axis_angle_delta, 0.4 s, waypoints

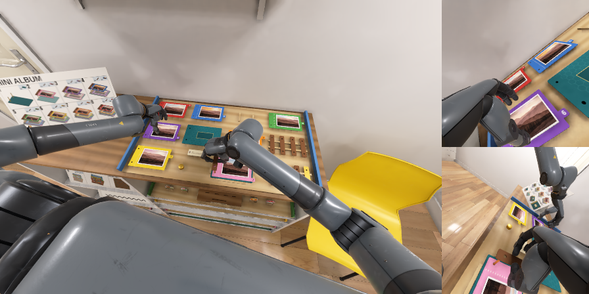R 415 147 67, -1 0 -100, -1 100 0, 6, tips 17 29 108, 25 59 109, 6 45 64, -14 42 57. L 516 451 68, 0 -1 -100, -98 -19 0, 67, tips 17 -5 124, 27 -88 125, 6 -88 125, -16 -88 121. Base. Head 19 56. Camera 118 23 645, 53 18 -83, 32 -95 0

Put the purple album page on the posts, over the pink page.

right position: 0.0 0.0 -0.1; rotation: 0.25 -0.05 -0.97 0.5; gripper: 0.0; thumb: 0.1 0.8 -0.4; index: -0.1 -0.8 -0.4; middle: 0.0 0.0 0.0; ring: 0.0 0.0 0.0
left position: -0.1 0.0 -0.8; rotation: 0.84 -0.50 0.22 0.3; gripper: 6.8; thumb: 0.0 0.0 0.0; index: 0.0 0.0 0.0; middle: 0.0 0.0 0.0; ring: 0.0 0.0 0.0
base: 0.0 0.0 0.0
head: 0.2 -0.1
